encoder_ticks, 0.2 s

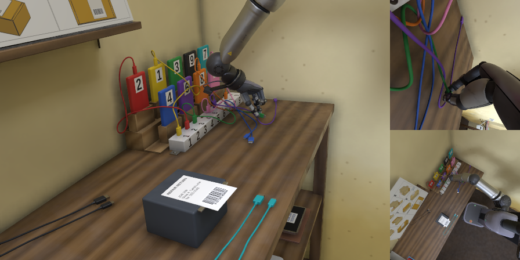R joints 100 23 8 63 138 78 -60, 422 -340 37, -38 24 -89, -53 -85 0, 0, tips 11 31 105, 13 47 106, 5 37 56, -8 35 50. Torso joints 826. Base. Camera 332 706 419, 25 -89 -38, -97 -24 -8
3183,2307,2141,2762,3615,2940,1367,0,11,31,105,13,47,106,5,37,56,-8,35,50,826,0,0,2048

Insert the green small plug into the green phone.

3187,2308,2141,2768,3614,2941,1368,0,13,39,103,15,39,104,5,37,56,-8,35,50,826,0,0,2048
